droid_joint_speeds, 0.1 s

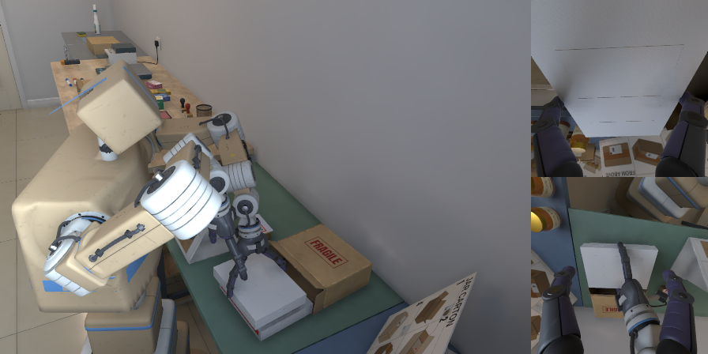R joints 136 21 -95 127 -70 29 82, 304 -125 1042, 15 9 -98, -49 87 0, 126, tips 0 -74 146, 0 74 147. L joints 107 -13 -103 79 -64 8 35, 386 -77 904, 15 -22 -96, 87 50 2, 126, tips 0 89 136, 0 -86 139. Torso joints 453. Base. Camera 302 -856 1684, 10 86 -50, 100 -8 5

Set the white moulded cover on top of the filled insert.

[0.00, 0.00, 0.00, 0.00, 0.00, 0.00, 0.00, 0.00, 0.000, 0.000, 0.000, 0.000, 0.000, 0.000, -0.02, 0.06, -0.02, 0.04, 0.02, -0.02, -0.03, 0.00, 0.000, 0.000, 0.000, 0.000, 0.000, 0.000, 0.000, 0.000, 0.000, 0.00]
